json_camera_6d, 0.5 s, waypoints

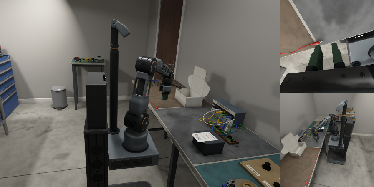R 181 32 1336, -8 94 34, 7 35 -93, 24. Base. Camera 598, 6 -94 -35
{"arm": {"position": [0.181, 0.032, 1.336], "rotation": [0.994, 0.052, 0.096, 0.072, 0.351, -0.934], "gripper": 0.024}, "base": [0.000, 0.000, 0.000]}

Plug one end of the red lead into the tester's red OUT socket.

{"arm": {"position": [0.152, 0.030, 1.370], "rotation": [0.753, 0.149, -0.641, -0.657, 0.229, -0.719], "gripper": 0.024}, "base": [0.000, 0.000, 0.000]}
